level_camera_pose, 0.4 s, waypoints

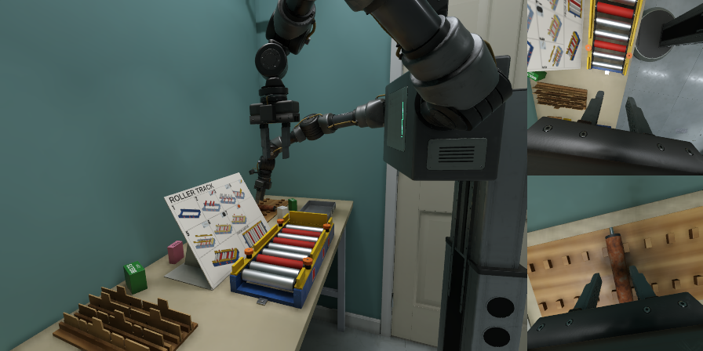R -41 384 1373, -23 97 10, 39 0 92, 50. L 27 65 643, 0 100 0, 89 0 -46, 40. Base. Camera 452, -1 18 98, 100 5 0
R490596593477597510539500592050 L507516411500600500589500454040 B500500500

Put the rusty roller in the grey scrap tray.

R491598594477597510539500592044 L507516411500600500588500453040
